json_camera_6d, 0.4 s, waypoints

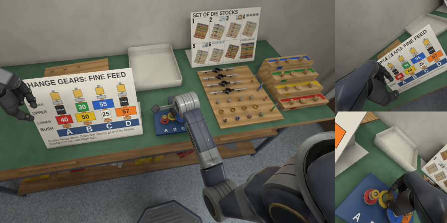R 22 7 761, 0 59 81, -21 -79 57, 5, tips 10 34 123, 17 62 125, 6 45 64, -10 42 56, -22 42 51. L -346 -3 412, -1 58 81, 25 79 -56, 14, tips 15 -27 124, 15 -67 126, 7 -44 74, -10 -40 66, -21 -39 59. Base. Head -14 54. Camera 682, 0 -58 -81
{"right": {"position": [0.022, 0.007, 0.761], "rotation": [-0.977, 0.171, -0.129, -0.214, -0.793, 0.571], "gripper": 0.005, "thumb": [0.010, 0.034, 0.123], "index": [0.017, 0.062, 0.125], "middle": [0.006, 0.045, 0.064], "ring": [-0.010, 0.042, 0.056], "little": [-0.022, 0.042, 0.051]}, "left": {"position": [-0.346, -0.003, 0.412], "rotation": [0.969, -0.199, 0.149, 0.249, 0.788, -0.563], "gripper": 0.014, "thumb": [0.015, -0.027, 0.124], "index": [0.015, -0.067, 0.126], "middle": [0.007, -0.044, 0.074], "ring": [-0.010, -0.040, 0.066], "little": [-0.021, -0.039, 0.059]}, "base": [0.000, 0.000, 0.000], "head": [-0.249, 0.950]}

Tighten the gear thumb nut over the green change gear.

{"right": {"position": [0.024, 0.006, 0.762], "rotation": [-0.952, -0.248, 0.181, 0.307, -0.773, 0.556], "gripper": 0.000, "thumb": [0.020, 0.052, 0.117], "index": [0.019, 0.045, 0.119], "middle": [0.006, 0.045, 0.063], "ring": [-0.010, 0.042, 0.056], "little": [-0.022, 0.042, 0.051]}, "left": {"position": [-0.345, -0.003, 0.412], "rotation": [0.969, -0.198, 0.150, 0.248, 0.789, -0.563], "gripper": 0.014, "thumb": [0.015, -0.027, 0.124], "index": [0.015, -0.067, 0.125], "middle": [0.006, -0.043, 0.074], "ring": [-0.010, -0.040, 0.066], "little": [-0.021, -0.039, 0.059]}, "base": [0.000, 0.000, -0.001], "head": [-0.248, 0.950]}
